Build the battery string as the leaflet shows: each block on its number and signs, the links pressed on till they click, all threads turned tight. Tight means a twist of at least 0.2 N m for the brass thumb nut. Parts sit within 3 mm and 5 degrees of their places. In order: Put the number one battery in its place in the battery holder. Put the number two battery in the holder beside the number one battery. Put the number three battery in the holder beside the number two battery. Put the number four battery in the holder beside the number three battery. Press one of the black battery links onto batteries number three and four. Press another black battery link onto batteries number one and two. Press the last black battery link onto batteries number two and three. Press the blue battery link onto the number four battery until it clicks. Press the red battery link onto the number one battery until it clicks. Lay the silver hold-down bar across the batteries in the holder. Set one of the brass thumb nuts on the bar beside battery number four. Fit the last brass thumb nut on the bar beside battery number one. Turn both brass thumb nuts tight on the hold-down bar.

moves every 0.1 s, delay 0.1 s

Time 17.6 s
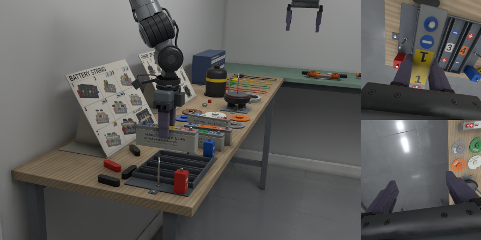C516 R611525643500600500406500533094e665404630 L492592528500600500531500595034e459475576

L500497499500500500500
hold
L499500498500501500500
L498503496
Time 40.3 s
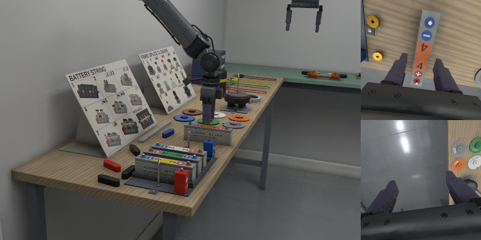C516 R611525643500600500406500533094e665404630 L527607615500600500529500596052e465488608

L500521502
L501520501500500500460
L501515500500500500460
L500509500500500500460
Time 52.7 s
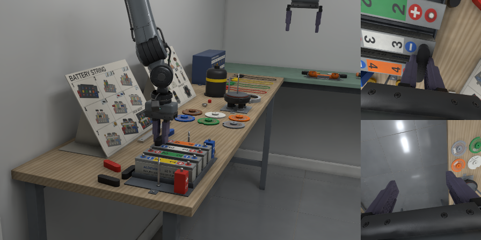C516 R611525643500600500406500533094e665404630 L486611565501600500406501533019e457477594

L500498500
L500497500
hold
hold
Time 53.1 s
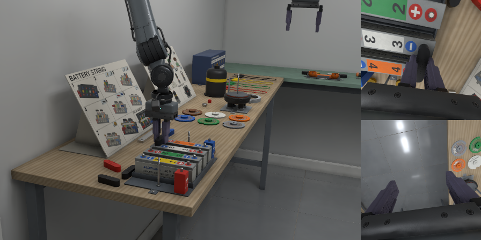C516 R611525643500600500406500533094e665404630 L486611565500600500406500533019e457476594

hold
L499498500500499500512
hold
hold
hold
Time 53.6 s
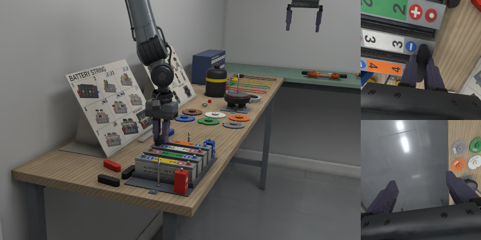C516 R611524643500600500406500533094e665404630 L486610565500600499405500533022e457476594

hold
hold
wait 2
L501495500500500500540
L501489500500500500540
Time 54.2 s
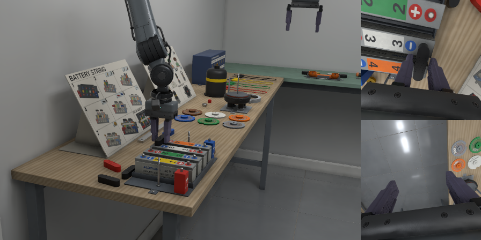C516 R611525643500600500406500533094e665404630 L486610565500600500405500532031e457476594

L499486500500500500540
L499486500500500500540
L498491497500497500540
L496497494500491500500
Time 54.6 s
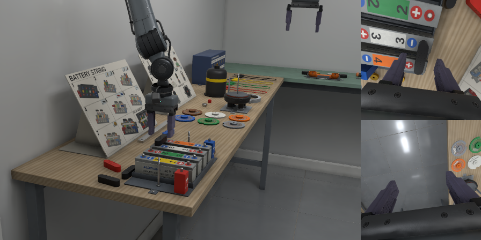C516 R611525643500600500406500533094e665404630 L486604565500600499405500532063e455472596

L491500487500481500500
L487500481500471500500e501501490
L484500475500463500500e501501486
L481500472501458500500e502500481
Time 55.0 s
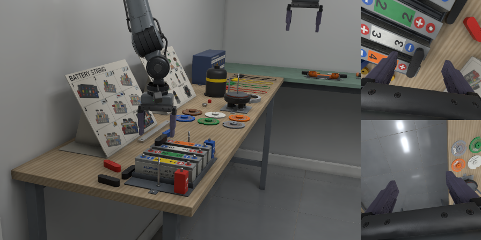C516 R611525643500600500406500533094e665404630 L482604559500600499400500504088e455471594

L480500469500455500500e503501479
L480500470500455500500e503502483
L480500471500456500500e504503481
L481501472500459500500e505501479
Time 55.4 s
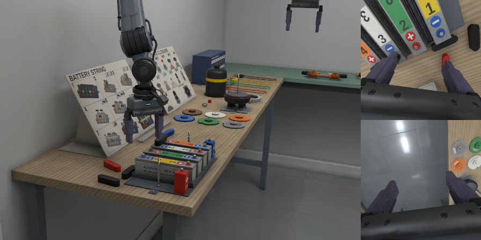C516 R611525643500600500406500533094e665404630 L473604547500600500419500441088e456472586

L485505478500467500500
L490510485500476500500
L495512492500487500500
L498512497500495501500
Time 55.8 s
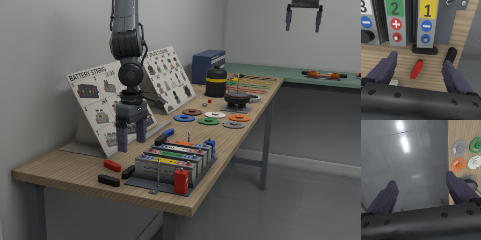C516 R611525643500600500406500533094e665404630 L466606537501600500459500409088e458473577

hold
L500502500
hold
hold
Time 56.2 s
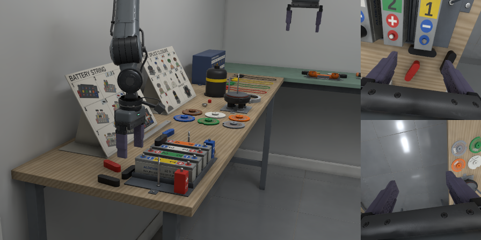C516 R611525643500600500406500533094e665404630 L465609536500600500463500407088e460475574

L500503500
L499506500
L498512499500499499500
L497518499
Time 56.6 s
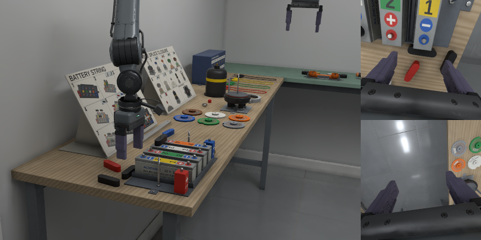C516 R611525643500600500406500533094e665404630 L465611536500600500463500407088e460476574

L497522499
L499523499
L500522500
L500519500500499501460
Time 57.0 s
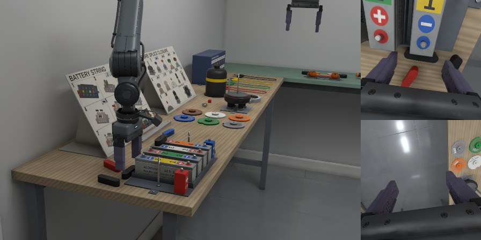C516 R611525643500600500406500533094e665404630 L464620536501600500464501407088e466483570

L499513499500499501460
L500508500500500500460
hold
L500501500500500500460
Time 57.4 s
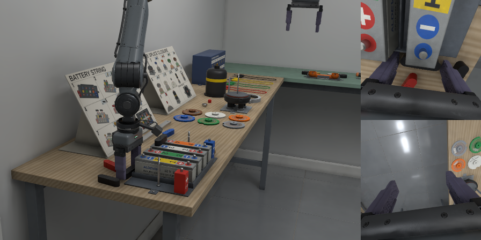C516 R611525643500600500406500533094e665404630 L464626535500600500464501407074e470488567

L500501500500500500490
L500501500500500500490
L500501500500500500490
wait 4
L500496500
L500488500
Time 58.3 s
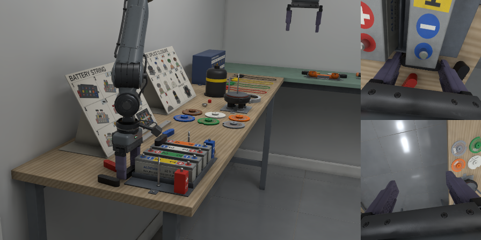C516 R611525643500600500406500533094e665404630 L464626535501600500464501407073e470488567

L499476500e482481511
L500467501
L502463501
L505465501
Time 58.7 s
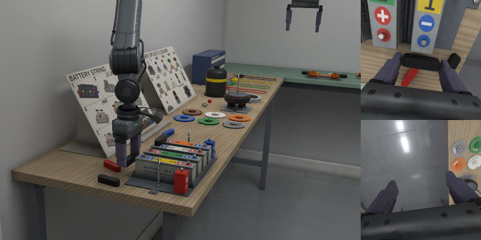C516 R611525643500600500406500533094e665404630 L464614536500600500464500407073e463481572

L515475505500499500500
L524486509500498500500
L527494509
L522499507500499500500
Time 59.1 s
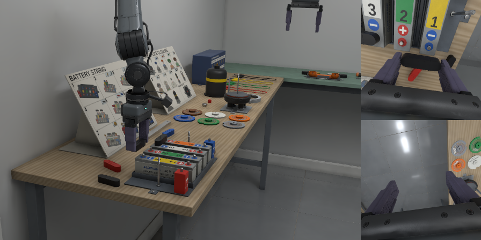C516 R611525643500600500406500533094e665404630 L472605538500600500466500406073e458472576

L513502504
L505503502
hold
hold
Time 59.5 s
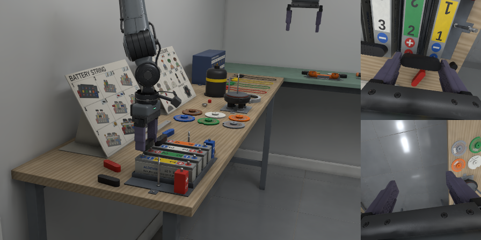C516 R611525643500600500406500533094e665404630 L476605540500600500467500406073e458472576

hold
L500504500
L501508500
L501508500
L500508500
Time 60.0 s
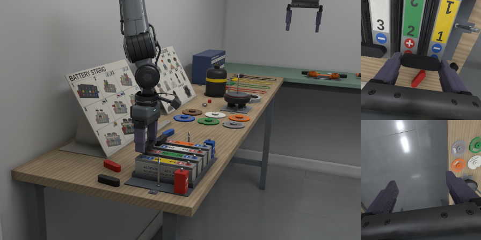C516 R611525643500600500406500533094e665404630 L477607539500600500467500406073e459474576

L500509500
L500509500
L500510500e505510499
L500514500
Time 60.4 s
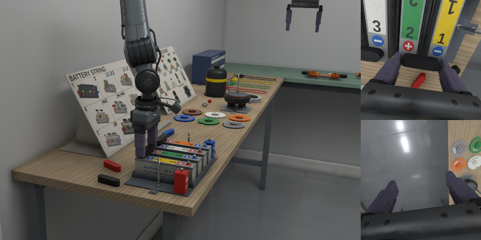C516 R611525643500600500406500533094e665404630 L477610539500600500467500406073e460476574

L500514500
hold
L501500499
hold
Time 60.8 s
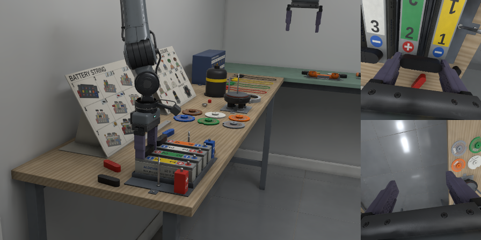C516 R611525643500600500406500533094e665404630 L476611539500600500467500406073e461477575

hold
hold
hold
L501500499499499500500
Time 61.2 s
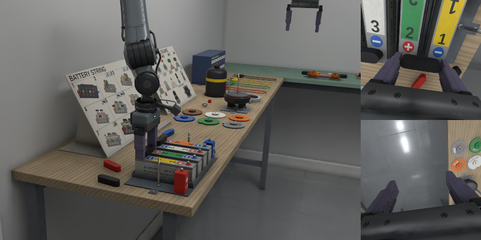C516 R611525643500600500406500533094e665404630 L476611540500600500467500406073e460477575

hold
L502499499
L502498499
hold
L501498499
hold
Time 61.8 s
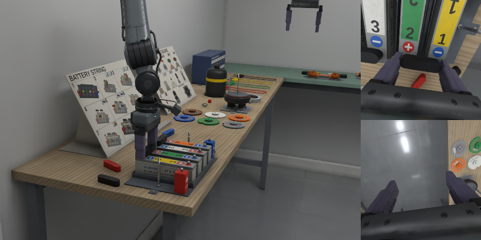C516 R611525643500600500406500533094e665404630 L477611540500600500467500406073e460477575

hold
L501498499500499499510
hold
hold
L501498499499500500500
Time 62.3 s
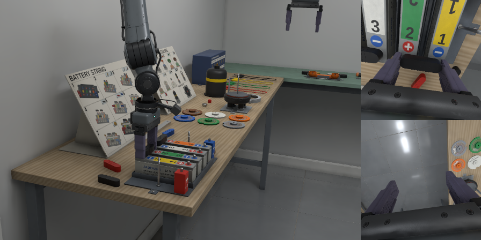C516 R611525643500600500406500533094e665404630 L477611539500600500467500406076e460477574

L500499500
hold
hold
hold
L499494500
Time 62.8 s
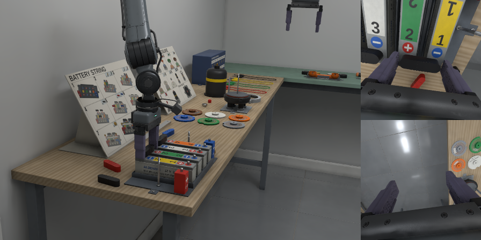C516 R611525643500600500406500533094e665404630 L477611539500600500467500406083e460477575

L500488500
L499485500
L499485500
L496490496
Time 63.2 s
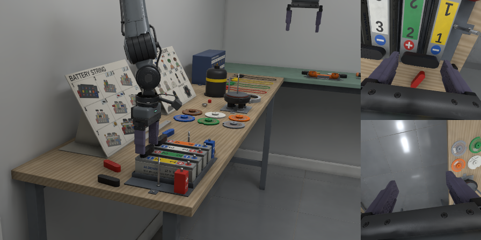C516 R611525643500600500406500533094e665404630 L477606539500600500467500406083e458474576

L490497492500500500460
L480500482500501500460
L469501472500503500460
L462505466500503500500
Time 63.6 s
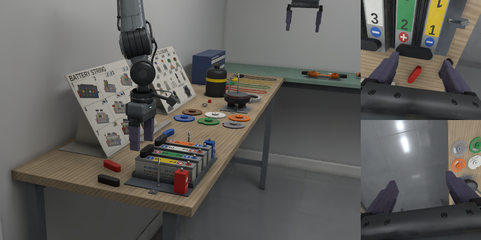C516 R611525643500600500406500533094e665404630 L472604535500600500467500406083e458472575

L461510466500503500468
L469519472
L478526481500502500500
L489524491
